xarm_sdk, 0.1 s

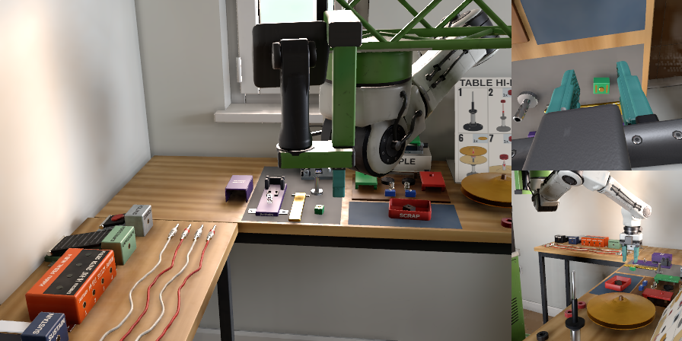R 339 -431 68, 0 0 -100, 5 100 0, 43. Base. Camera 440 941 633, 7 -93 -35, -100 -6 -4
arm.set_servo_cartesian([339.0, -430.8, 67.5, 179.8, -0.3, 176.9])
arm.set_gripper_position(387)
base.move(0.0, 0.0, 0.0)

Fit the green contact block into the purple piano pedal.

arm.set_servo_cartesian([372.0, -432.1, 63.2, 179.9, 0.2, 168.4])
base.move(0.1, 0.1, 0.0)
